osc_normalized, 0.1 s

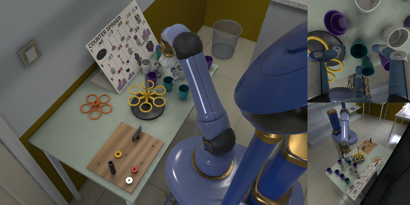R 430 -309 105, 1 0 -100, -85 -53 0, 70, tips 0 -43 146, 37 22 146, -37 21 146. Base. Camera -27 550 1156, 33 -51 -79, -86 -51 -2

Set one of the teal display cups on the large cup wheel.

[-0.003, 0.001, -0.042, 0.000, 0.000, 0.000, 0.13, 0.000, 0.006, 0.000, -0.006, -0.003, 0.000, 0.006, -0.003, 0.000, 0.000, 0.000, 0.000]
